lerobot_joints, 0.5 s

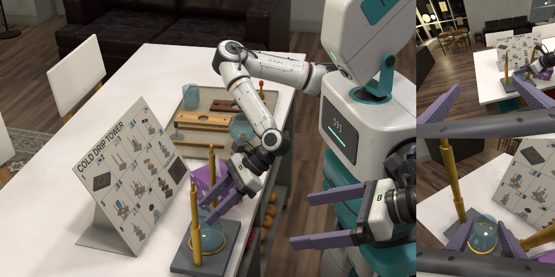R joints 109 16 -113 125 -131 82 116, 482 -36 127, 73 2 -68, 3 -100 0, 57. L joints 13 52 55 135 -76 99 4, 356 318 349, 74 -52 -42, -58 -82 0, 128. Torso joints 392. Base. Camera 707 1114 1055, -17 -84 -52, -97 23 -4
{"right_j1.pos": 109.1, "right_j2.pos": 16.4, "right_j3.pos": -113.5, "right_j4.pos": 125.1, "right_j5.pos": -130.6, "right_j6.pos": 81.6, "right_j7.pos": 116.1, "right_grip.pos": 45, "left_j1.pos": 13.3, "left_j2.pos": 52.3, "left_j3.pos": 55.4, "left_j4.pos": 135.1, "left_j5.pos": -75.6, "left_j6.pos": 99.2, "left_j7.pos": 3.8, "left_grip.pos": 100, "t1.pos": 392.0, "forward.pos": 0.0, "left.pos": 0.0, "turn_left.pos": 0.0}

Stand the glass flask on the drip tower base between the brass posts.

{"right_j1.pos": 107.7, "right_j2.pos": 16.0, "right_j3.pos": -114.5, "right_j4.pos": 124.6, "right_j5.pos": -132.4, "right_j6.pos": 81.5, "right_j7.pos": 116.8, "right_grip.pos": 40, "left_j1.pos": 13.3, "left_j2.pos": 52.3, "left_j3.pos": 55.5, "left_j4.pos": 135.1, "left_j5.pos": -75.6, "left_j6.pos": 99.2, "left_j7.pos": 3.8, "left_grip.pos": 100, "t1.pos": 392.0, "forward.pos": 0.0, "left.pos": 0.0, "turn_left.pos": 0.0}
